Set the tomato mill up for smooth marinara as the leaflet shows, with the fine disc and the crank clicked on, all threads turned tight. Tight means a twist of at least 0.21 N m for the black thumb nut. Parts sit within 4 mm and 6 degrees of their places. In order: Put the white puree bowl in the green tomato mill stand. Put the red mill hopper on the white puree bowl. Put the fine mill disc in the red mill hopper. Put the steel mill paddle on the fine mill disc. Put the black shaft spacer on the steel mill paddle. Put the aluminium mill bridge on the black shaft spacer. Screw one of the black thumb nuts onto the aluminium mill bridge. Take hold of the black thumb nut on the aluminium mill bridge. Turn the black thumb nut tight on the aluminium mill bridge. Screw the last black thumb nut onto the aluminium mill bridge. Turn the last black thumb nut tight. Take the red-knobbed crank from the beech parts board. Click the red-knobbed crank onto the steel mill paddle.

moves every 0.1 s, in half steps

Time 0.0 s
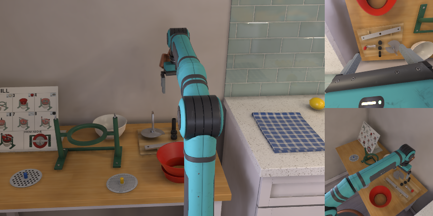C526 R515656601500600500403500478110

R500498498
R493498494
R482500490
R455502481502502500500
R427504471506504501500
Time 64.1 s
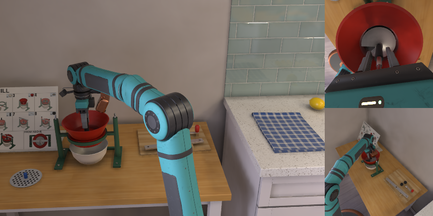C526 R417685580500600500495500600040

R502470498
R502444500
R504424500
R504410500
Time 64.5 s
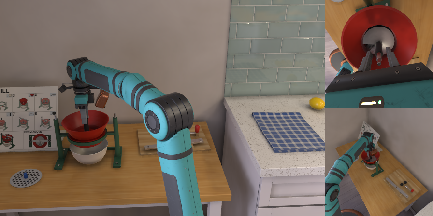C526 R417679580500600500495500600040

R510404499
R530404500
R558410503500498500500
R592430507500496500500
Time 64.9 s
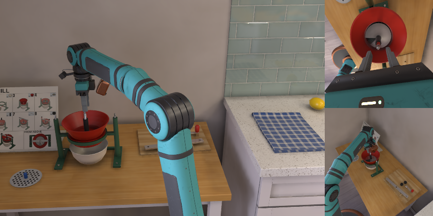C526 R420664580500600500494500600040

R618454510
R635486516500494500500
R639512520500494500515
R637536522500492500500
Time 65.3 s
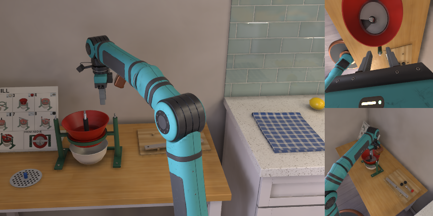C526 R437659582500600500492500600040

R632554525500492500500
R626566526500492498500
R622576527500494498500
R615582528500492498500
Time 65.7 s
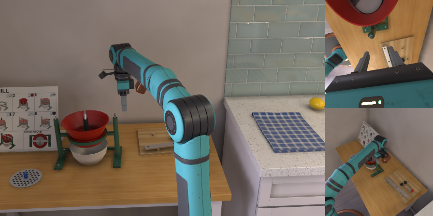C526 R460669587500600499487501599055

R613586527
R609590527502492500500
R607594528502492500500
R605594529502492500500
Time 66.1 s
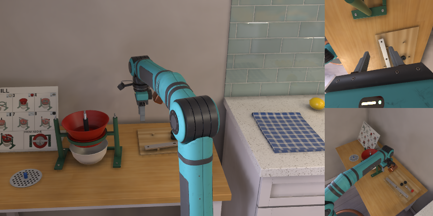C526 R478684592499600500483500599055

R605594528500492498500
R606594530500494498500
R606590529500494498500
R605584528
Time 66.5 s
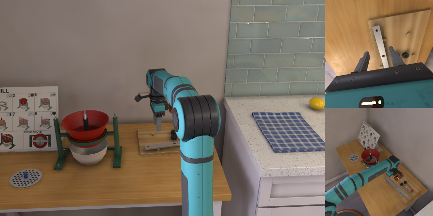C526 R495700597499600499479501598055

R599576523502496498500
R584560521
R564544515
R541526509
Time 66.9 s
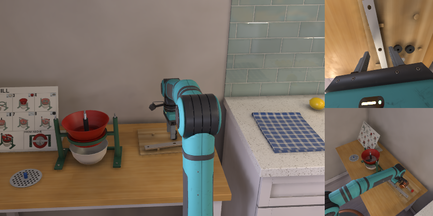C526 R510711601500600500477500597055

R526516504
R512506501
hold
hold
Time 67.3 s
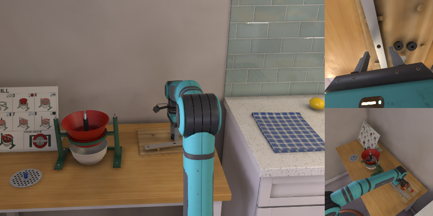C526 R513713601500600500477500597055

hold
R500498498
hold
hold
R499500498
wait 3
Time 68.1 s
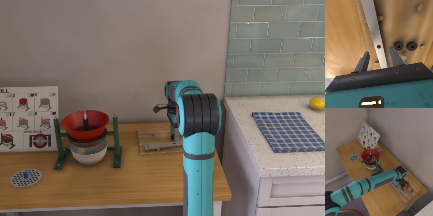C526 R513714601500600500477500597055

hold
R500506500
R500516500
R500534500
R499546498
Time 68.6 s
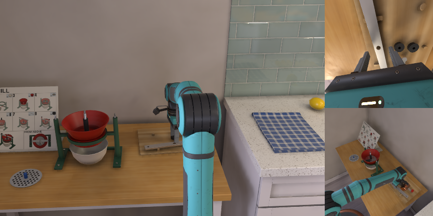C526 R513717602500600500477500597055

R499548498
R499542498
R500528498
R500518498
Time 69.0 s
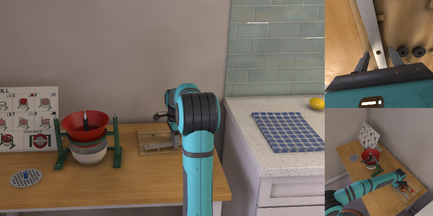C526 R513724602500600500477500597055

hold
hold
hold
R500498498500498500460
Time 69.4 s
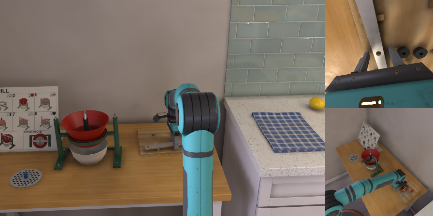C526 R513725602500600500477500597055

R500498498500498500460
R500498498500500500460
R499498498500500500473
hold
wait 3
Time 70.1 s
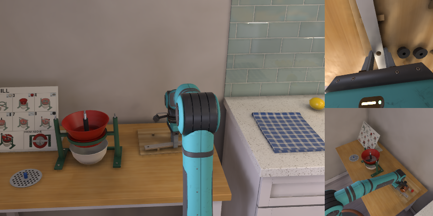C526 R513725601500600500477500597028

R500484500
R498468500
R491438502
R480412507500502500500
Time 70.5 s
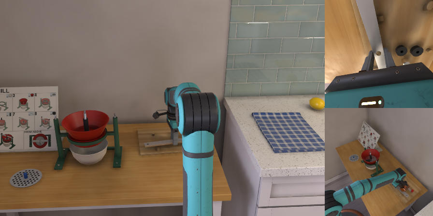C526 R512719602500600500477500597028

R461388515
R443378522500504500500
R424376526500504500500
R412380527500506500500
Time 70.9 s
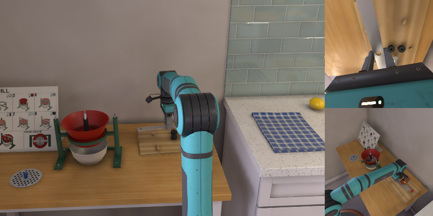C526 R503701605501600500479500598028

R400388527500506500500
R392394526500506502500
R385402522500506502500
R379408515500506502500
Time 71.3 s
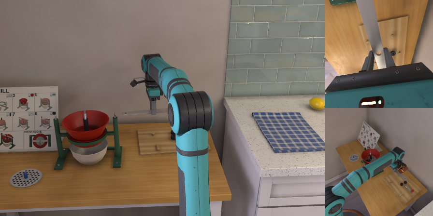C526 R486684610500600500482500598028

R373418507500508500500
R368426497500508500500
R366432486500508500500
R364440476500506502500
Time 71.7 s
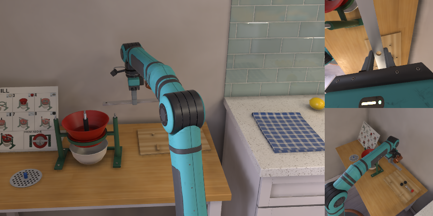C526 R465672610501600500487500599028

R366448463500506502500
R365454450500506502500
R370460438500506502500
R373464426500506500500
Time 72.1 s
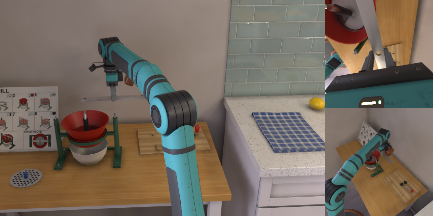C526 R443665602501600500490500600028

R380468415500506500500
R386472407500506500500
R398482405500504502500
R413492409500504502500
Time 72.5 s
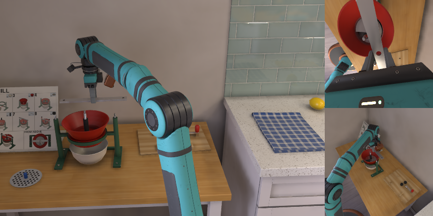C526 R424661588501600500493500600028

R439508428
R463520452
R483524475
R495522490
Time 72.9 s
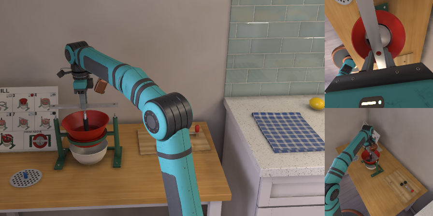C526 R417665580501600500494500600028

R500512496
hold
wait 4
R504496498
R506496498
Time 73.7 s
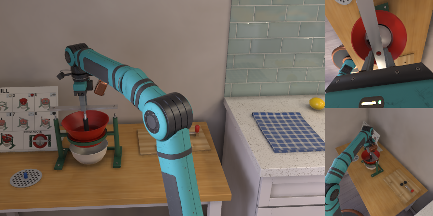C526 R417666580501600500494500600028

hold
hold
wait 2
R502498500
R502502500
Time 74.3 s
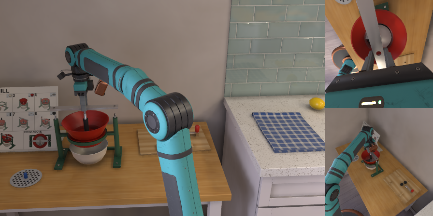C526 R417666580501600500494500600028

R502506500
R502508498
R502510498
R502510498
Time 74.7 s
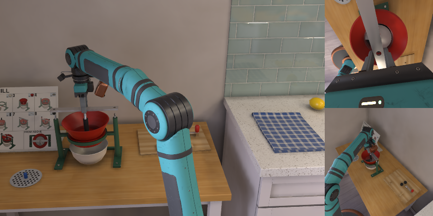C526 R417668580501600500494500600028

R502510498
R502510498
R502510498
R502510498
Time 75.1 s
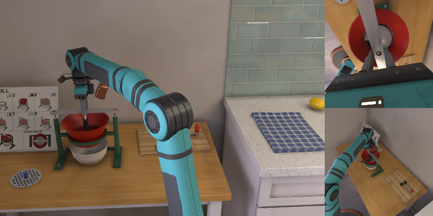C526 R417671580501600500494500600028

R502510498
R504510498
R504510498
R504510498
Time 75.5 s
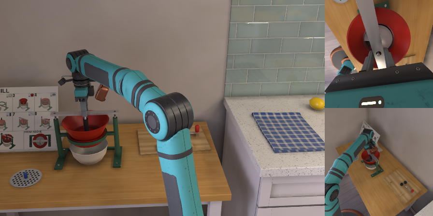C526 R417673580501600500494500600028

R502510498
R502510498
R502510500
R502510500
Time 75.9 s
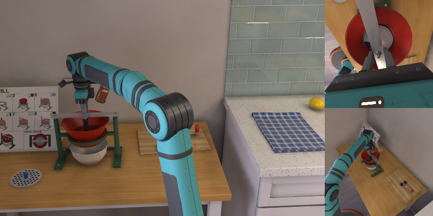C526 R417675580501600500494500600028

R502510500
R502510498
R502508498
R502506498
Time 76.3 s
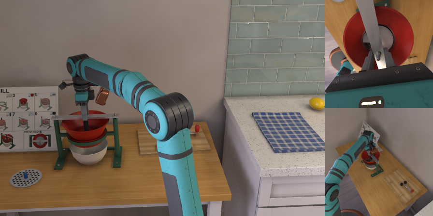C526 R417677580501600500494500600028

R502504498
hold
hold
hold
R502498498500500500522
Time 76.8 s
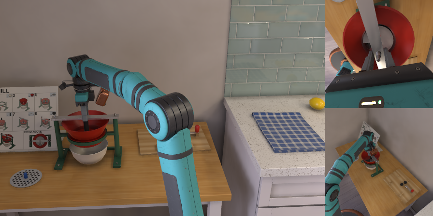C526 R417678580500600500494500600028

hold
hold
hold
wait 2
R502486498
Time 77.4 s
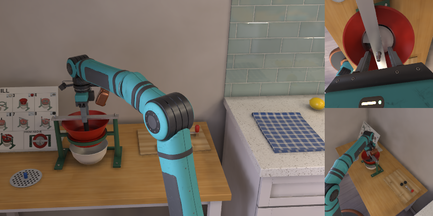C526 R417678580500600500494500600050

R504470498
R504444498
R508422498500498500500
R524410499500488500500
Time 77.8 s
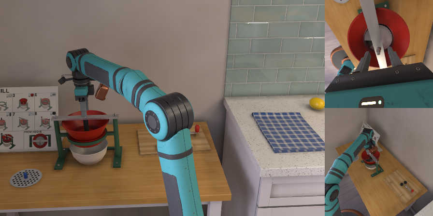C526 R418671580500600500494500600050

R548410503500476500500
R582428510500462500500
R609452518500452500500
R627484531500444500500
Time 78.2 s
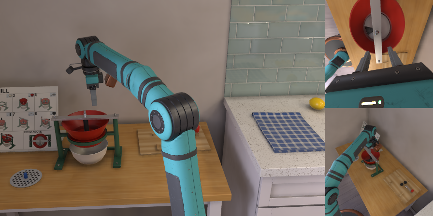C526 R430659582500600500473500596050

R631512539500438500500
R628536547500432500500
R623550552500428500500
R617562556500426500500
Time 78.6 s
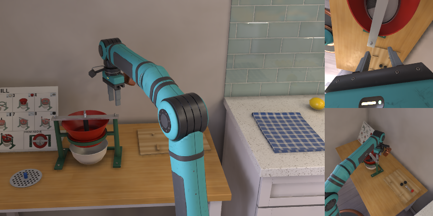C526 R450664590500600500439500580050

R612568559501424498500
R607574562501422498500
R605578563501420499500
R600582565500420500500
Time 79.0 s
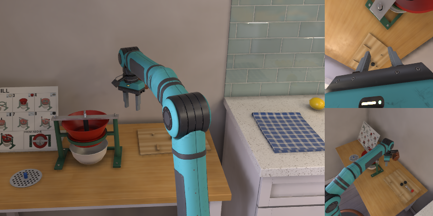C526 R468677600500600500411500547050

R597584565500420500500
R596582566503422501500
R597582565502422499500
R595582566502426500500
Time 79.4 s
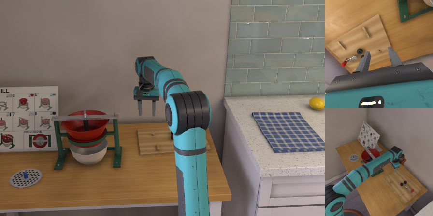C526 R483690611500600500400500504050

R597584565500428500500
R597582565500432500500
R598580563500434500500
R598572559502442500500
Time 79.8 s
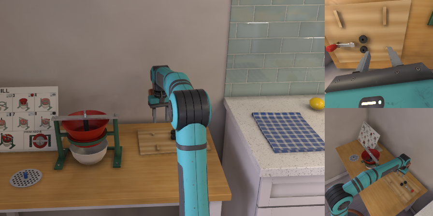C526 R499704622500600499406499467050

R592566555502450501500
R578550542503462499500
R560538533501474498500
R539522520501484498500
